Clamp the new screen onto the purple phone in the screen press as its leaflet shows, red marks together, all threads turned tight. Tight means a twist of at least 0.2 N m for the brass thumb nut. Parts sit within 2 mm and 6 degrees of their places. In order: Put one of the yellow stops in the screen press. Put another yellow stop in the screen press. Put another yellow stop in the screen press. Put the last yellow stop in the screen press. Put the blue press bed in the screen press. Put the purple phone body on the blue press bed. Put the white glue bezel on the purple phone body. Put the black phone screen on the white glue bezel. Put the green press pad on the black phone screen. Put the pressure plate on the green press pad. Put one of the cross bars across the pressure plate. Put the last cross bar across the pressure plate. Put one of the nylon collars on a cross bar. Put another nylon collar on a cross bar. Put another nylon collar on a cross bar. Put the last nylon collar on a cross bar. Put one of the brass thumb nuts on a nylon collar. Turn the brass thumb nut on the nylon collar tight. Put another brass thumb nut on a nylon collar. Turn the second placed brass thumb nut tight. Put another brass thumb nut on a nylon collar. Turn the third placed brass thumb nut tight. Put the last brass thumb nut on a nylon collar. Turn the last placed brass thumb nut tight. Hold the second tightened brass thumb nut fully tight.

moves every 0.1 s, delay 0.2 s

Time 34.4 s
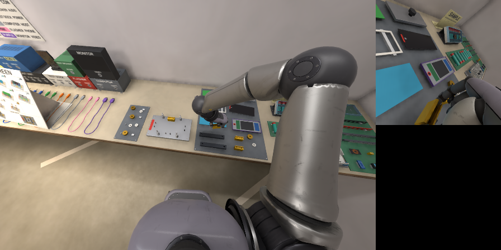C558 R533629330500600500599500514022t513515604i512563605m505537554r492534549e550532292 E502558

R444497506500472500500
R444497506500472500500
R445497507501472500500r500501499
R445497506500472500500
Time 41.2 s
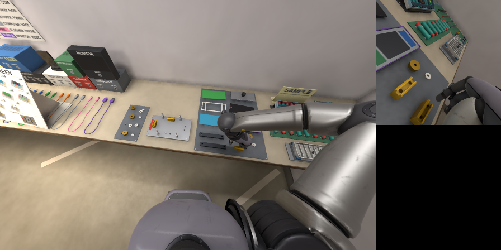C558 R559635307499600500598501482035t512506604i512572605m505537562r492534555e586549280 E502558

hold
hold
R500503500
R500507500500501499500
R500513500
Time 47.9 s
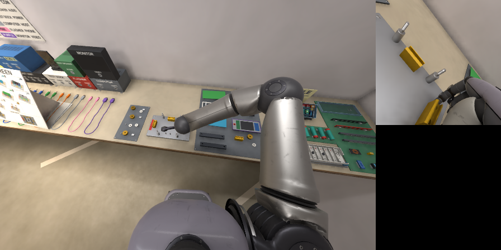C558 R495641335500600500514500599024t512514604i512563606m505538553r492537546e551552300 E502558

R500486499t501510499i501490499m500499508r500497508
R504473498t501515498i501485497m500499504r500499504
R518466495500501500500t501516497i502485496m500500497r500500498
R535468491t501516497i502485496m500500497e538476480
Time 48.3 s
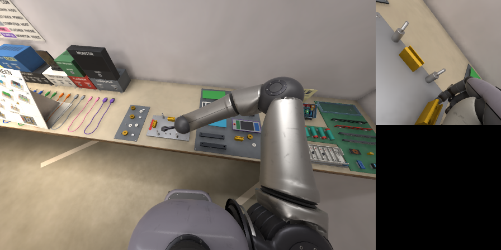C558 R495641335500600500514500599023t512514605i513563606m505537560r492534553e551551300 E502558

R552478487500502500500m500500497r500500498e550482475
R563489485500502500500t501516497m500500497r500500498e557491471
R568497484500502499500r500500498e560496467
R569500484500503499500e560500462
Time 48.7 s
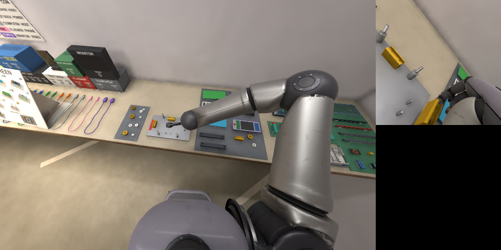C558 R504631333500600500515500599022t512514604i513562605m505537557r492534551e561544295 E502558

R569501483m500501498r500501498
R570501483500503500500
R569502483
R568503483500502500500e552517437
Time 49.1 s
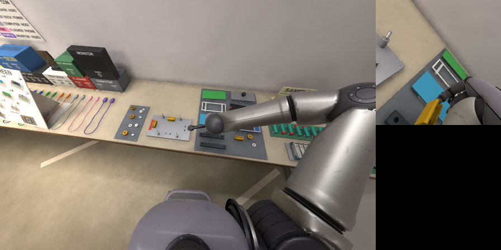C558 R526630328500600500518500598022t512515604i513562605m505537554r492534549e580543283 E502558

R566506483500502499500r500501499e548524434
R562509484e541532434
R554511486
R543512489499501500500
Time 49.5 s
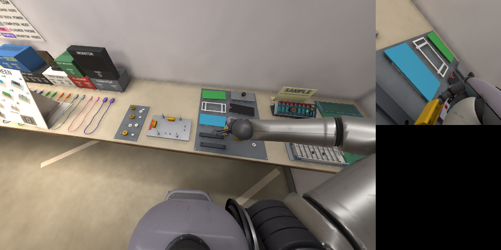C558 R548631323500600500520500598022t512515604i513562605m505538553r492535547e597548264 E502558

R527509493
hold
hold
hold
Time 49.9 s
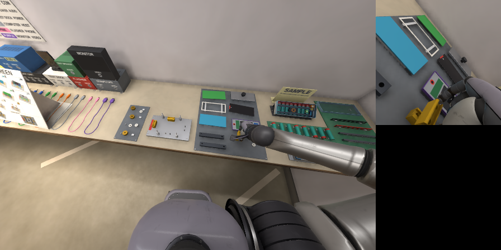C558 R563635319500600500521500598022t512515604i513562605m505538553r492536547e605558247 E502558

hold
R494489501
R486480503
R468478507501499499500
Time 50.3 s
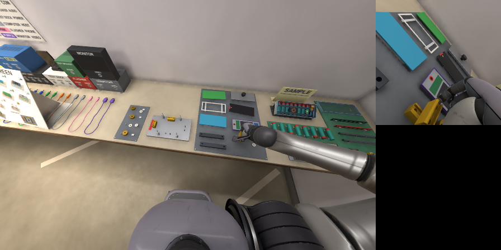C558 R565636319500600500521500598022t512515604i513562605m505538553r492536547e606559245 E502558

R450484511
R435490514500498500500
R427494516500497501500e455470571
R425495516e450479567
